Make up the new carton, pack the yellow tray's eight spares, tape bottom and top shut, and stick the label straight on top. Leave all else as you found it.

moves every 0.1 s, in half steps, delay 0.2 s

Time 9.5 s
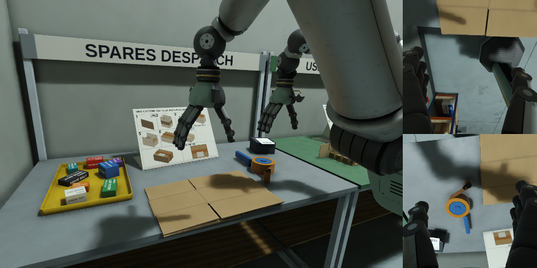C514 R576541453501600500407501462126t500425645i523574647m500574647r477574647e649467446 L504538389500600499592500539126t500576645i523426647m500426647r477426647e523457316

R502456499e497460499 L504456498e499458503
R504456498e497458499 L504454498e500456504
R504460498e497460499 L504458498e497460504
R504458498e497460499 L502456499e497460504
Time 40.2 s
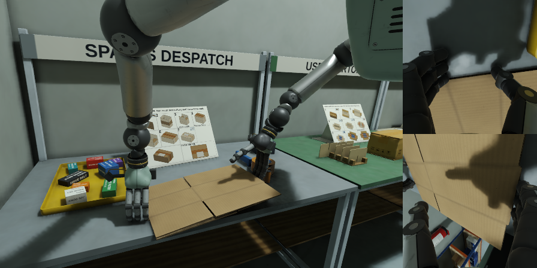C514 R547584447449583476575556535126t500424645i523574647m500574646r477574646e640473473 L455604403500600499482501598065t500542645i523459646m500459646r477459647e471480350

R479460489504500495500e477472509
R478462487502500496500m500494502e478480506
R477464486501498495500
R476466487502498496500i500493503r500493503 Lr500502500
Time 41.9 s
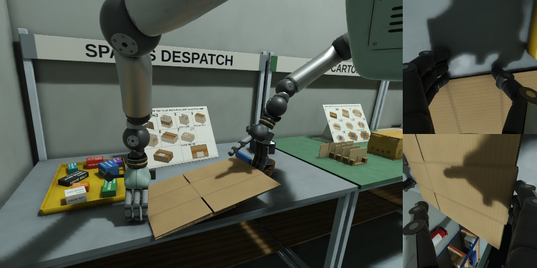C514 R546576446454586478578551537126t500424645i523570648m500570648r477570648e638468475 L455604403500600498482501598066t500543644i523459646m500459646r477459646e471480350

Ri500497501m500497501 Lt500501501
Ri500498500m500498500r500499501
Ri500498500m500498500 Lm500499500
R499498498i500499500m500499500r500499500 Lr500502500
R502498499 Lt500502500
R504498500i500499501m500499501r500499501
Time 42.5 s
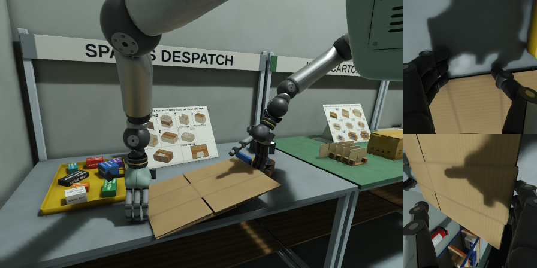C514 R546577446453586478578552536126t500424645i523571647m500571647r477572648e639468474 L455604403500600499482501598066t500542645i523459646m500459647r477459647e471480350

R505498501r500500501
Ri500500501m500500501
Ri500501500m500501500r500501500
Ri500502499m500502499r500502499 Lt500499500m500501500
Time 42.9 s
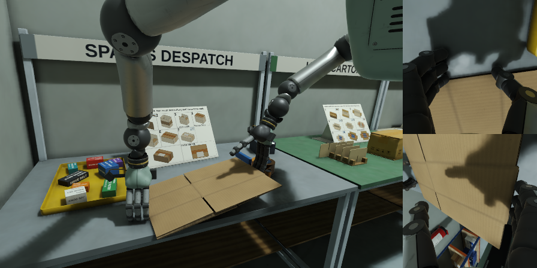C514 R547576447453585478577552536126t500425645i523571648m500571648r477572648e640468474 L456604403500600499483501598068t500543645i523459646m500458647r477460647e471480351

Ri500502499m500502499
R503502498 L501500497t500498500i500502500m500502500r500502500
R508514498504500491500 L497496499500506500500t500495500i500505500m500505500r500505500
R513530499509502480500 L494492501500512500500t500495500
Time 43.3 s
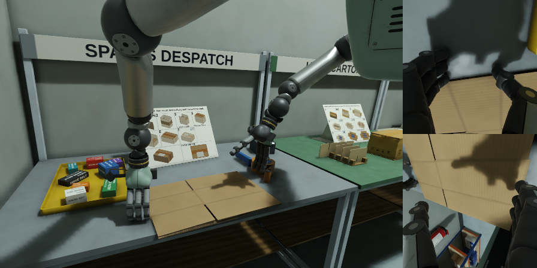C514 R547577447452585478577552536126t500424645i523573647m500573647r477574647e640468474 L456604403500600499483502598067t500543645i523460646m500458647r477460647e471480351

R512540500509502480500 L491492501500510500500t500495500i500505500m500505500r500505500
R511546498507502484500 L492494498500508500500t500495500i500505500m500505500r500505500
R508554498506500490500 L498498497t500495500m500505500
R503554498 Lt500497500i500501500m500502500r500502500
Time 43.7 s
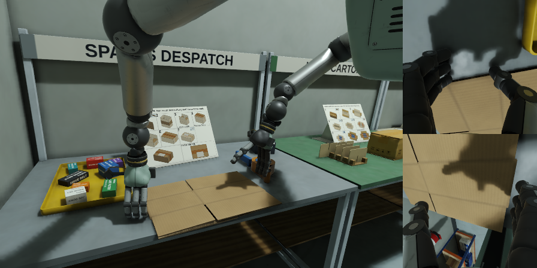C514 R550585447464592483584540538126t500424645i523574647m500574647r477574647e633470474 L454603404501600498490502599056t500538645i523465646m500464647r477466647e471479352

R501538497 L503500498t500488498i500505499m500506499r500506499
R501522497 L503502498t500498500i500501500m500502500r500501500
R501514497499502503500 L503504498t500493499i500504500m500504500r500503500
R502510499 L501504497t500503501i500499501m500499501r500498501
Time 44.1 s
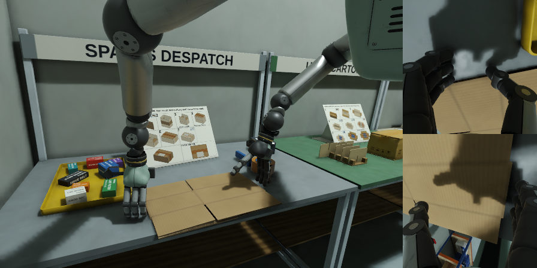C514 R550594447465592484584538539126t500424645i523574647m500574647r477574647e629475473 L455604404501600498491502600044t500531644i523469646m500469646r477470646e472480352

R502502499497500507500 L502502499m500499500r500498500
R499494498494500513500 L504500500
R499490498493500516500 L506500499t500503500m500498500r500498500
R499490498495500515500 L507500500t500503500i500499500m500499500
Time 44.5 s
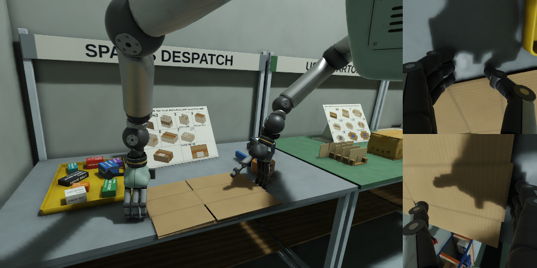C514 R550595447460590482582543537126t500424645i523574647m500574647r477574647e632477473 L455604404500600498491502600045t500532645i523469647m500469647r477469647e472480352

R501494497 Lt500503500
R502498499499500503500 Li500499500
hold
hold
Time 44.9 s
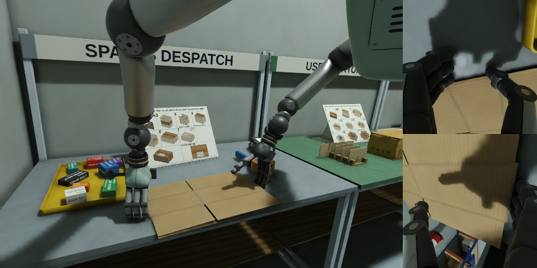C514 R550594447455587480579550536126t500424645i523574647m500574647r477574647e635477472 L455604405500600498491502600048t500534645i523468647m500468647r477468647e472480353

R495498496
R491498493e485498502
R489498493e482500501
R489498493e484502500
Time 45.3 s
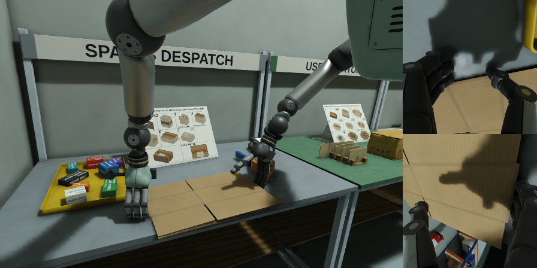C514 R549594447454587480579550536126t500424645i523574647m500574647r477574647e634477473 L455604405500600498491502600049t500534645i523468647m500468647r477468647e472480353

R488498491
R488496491
Lt500501501
R492498495i500497501m500496501r500496501
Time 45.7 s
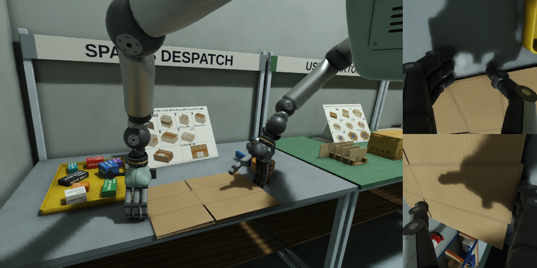C514 R547594446455587480579549536126t500424645i523577646m500577646r477577646e632477473 L455604405500600498490502600049t500534645i523468647m500468647r477468647e472480352

Ri500496501r500495501
Ri500495502m500495502
Ri500495502m500494502r500494502 L505500497501502497500t500501500
R492490495i500494502 L503496498506502487500
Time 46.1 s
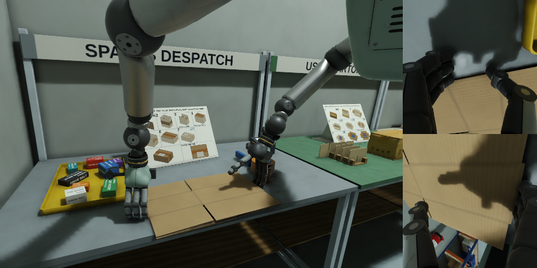C514 R547594446455587480580549536126t500424645i523576645m500577645r477577645e632477473 L455604405500600498490502599048t500534645i523468647m500468647r477468647e472480352

R492484495m500494502r500494503 L502490496512502477500
R492480495i500494502m500494502r500494503 L502488496515502470500t500501500
R494480494r500493503 L503488498515502470500
R495480496m500494503 L504488500515502470500
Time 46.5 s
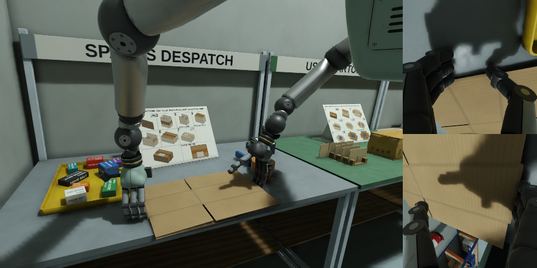C514 R547593446456587480580549536126t500424645i523575646m500575646r477576646e632476473 L454603404514599505490497599048t500533645i523468647m500468647r477468647e470481348

R493482497i500494503m500494503 L504490500515502467500
R493482497r500493503 L504490500515504467500
R493482497m500493503 L507490500513504471500
L510492501509502483500t500503500
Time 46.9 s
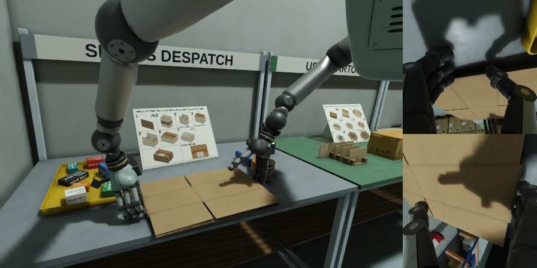C514 R547589445456587480580549536126t500424645i523575646m500575646r477575646e633475473 L454601404536592515488489599047t500533645i523468647m500468647r477468647e472485348

Ri500494502m500493502r500492502
R494494494 Lt500504501
hold
Ri500494502r500493503
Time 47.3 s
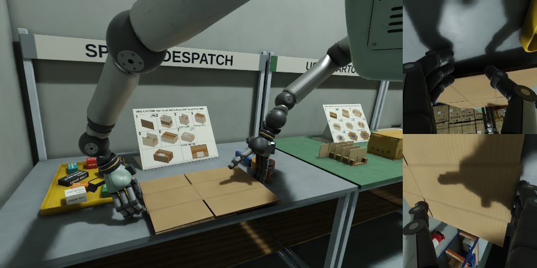C514 R547588446456587480580548536126t500424645i523574647m500574647r477574646e634474474 L454600404542589518487486598047t500532644i523468647m500468647r477468647e473487349

L512498500502504496500t500504501
R488494496501500497500 L512492500503504493500
R487494494503500493500 L512486500505502492500
R484494493505500492500 L510482501506502490500
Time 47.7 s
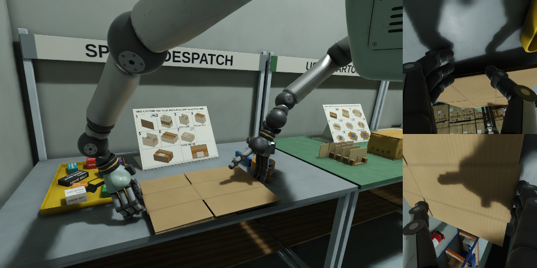C514 R547588445458588481581547536126t500424645i523574647m500574646r477574647e633474474 L454600404544588518487486598048t500533645i523468647m500468647r477468647e474488350

R485496490506498490500 L511482498506504490500
R486494492506498490500 L512482500506504490500t500504501
R486494492506500490500m500494503 L512484500504502488500
R486496492506500490500 L514484501504502488500
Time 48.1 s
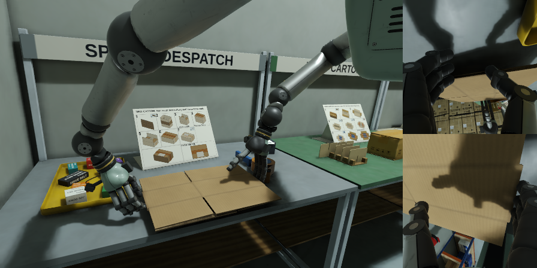C514 R546588445466593484584537538126t500424645i523574647m500574646r477574647e626472474 L453597404549585521486484598048t500533645i523468647m500468647r477468647e474488349

R487496494506500490500 L514482501507504489500
R487494494506500490500 L514482501507504489500
R486494492506500490500m500493502 L513486499506504490500t500503500
L514490501
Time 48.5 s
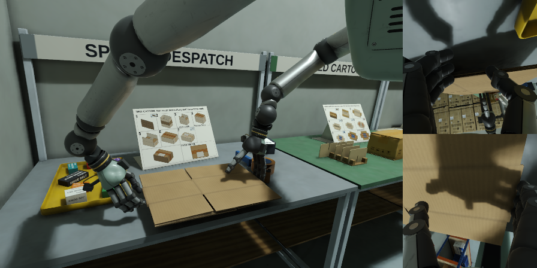C514 R545588445475596489588527540126t500424645i523574646m500575647r477574647e618472474 L453594404555580524484481597048t500534645i523468647m500468647r477468647e475489350

hold
Rr500492502 L517496501
hold
hold
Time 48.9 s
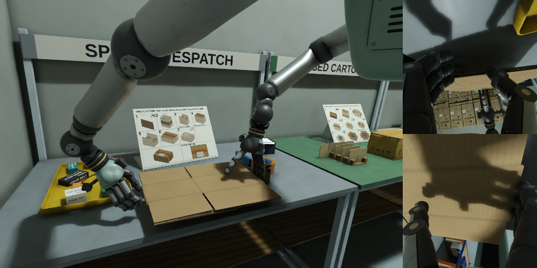C514 R545588444479597490589523540126t500424645i523574646m500574646r477574647e615471473 L453593404557578525484481597048t500534645i523468647m500468647r477468647e475490350

Rm500493503
R491492496r500492503 L514498501501502502500
R495480496503498512500 L514500501503500512500
R499466494505498525500m500492502 L516496500504502526500
